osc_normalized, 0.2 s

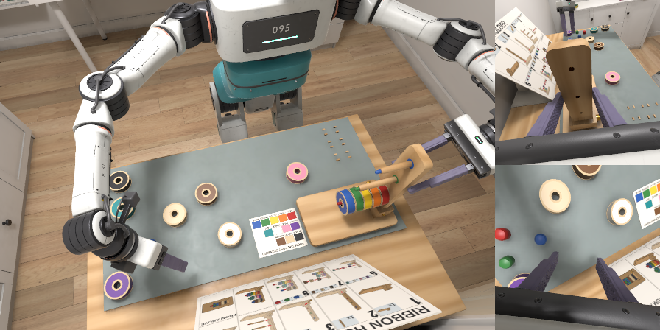R 598 -410 79, 6 24 -97, 55 80 23, 79. L 578 176 196, 0 -82 -57, -100 0 0, 60. Base. Camera 779 -252 799, -47 12 -88, 25 97 -1

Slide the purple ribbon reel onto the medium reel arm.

[0.035, -0.357, -0.011, -0.268, -0.183, 0.122, -0.23, 0.000, 0.000, 0.000, 0.000, 0.000, 0.000, 0.22, 0.000, 0.000, 0.000]
